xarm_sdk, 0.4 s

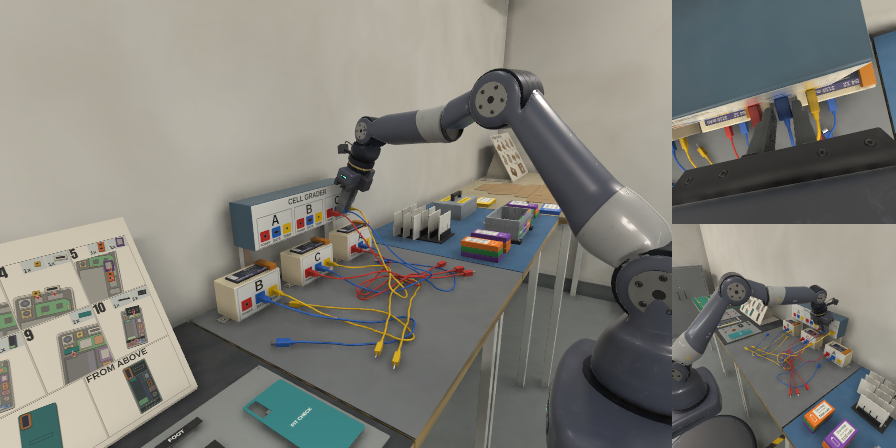R 731 -147 168, 43 0 -90, 0 -100 0, 22. Base. Camera 141 654 410, 59 -76 -28, -80 -60 -4
arm.set_servo_cartesian([730.8, -147.4, 168.5, -179.7, -25.2, -0.3])
arm.set_gripper_position(168)
base.move(0.0, 0.0, 0.0)

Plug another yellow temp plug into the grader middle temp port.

arm.set_servo_cartesian([718.0, -138.9, 186.3, -179.7, -25.0, 0.2])
